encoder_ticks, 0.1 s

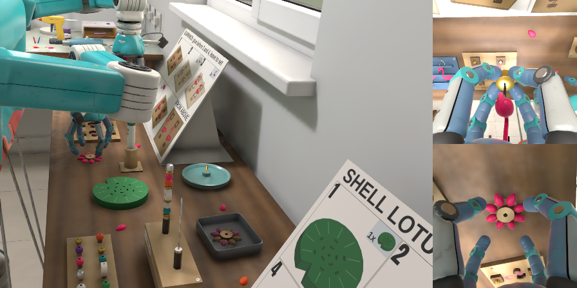R joints 87 1 -78 95 78 -89 -10, 274 109 34, 0 0 -100, -50 87 0, 59, tips 0 -36 123, 36 0 123, 0 36 124, -36 0 123. L joints 75 69 -55 127 -83 96 32, 373 241 160, 0 0 -100, 73 -68 0, 16, tips 0 15 123, 15 0 123, 0 -15 123, -15 0 123. Torso joints 335. Base. Camera 285 -955 507, 25 88 -39, 97 -24 9
3034,2058,1161,3124,2932,1038,1937,59,0,-36,123,36,0,123,0,36,124,-36,0,123,2906,2829,1417,3491,1103,3144,2411,16,0,15,123,15,0,123,0,-15,123,-15,0,123,335,0,0,2048

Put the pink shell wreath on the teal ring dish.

3018,2052,1141,3113,2914,1054,1933,59,0,-37,124,36,0,123,0,36,124,-36,0,123,2906,2829,1417,3491,1103,3144,2411,1,0,6,118,5,-1,118,2,-1,117,-5,-1,118,335,0,0,2048
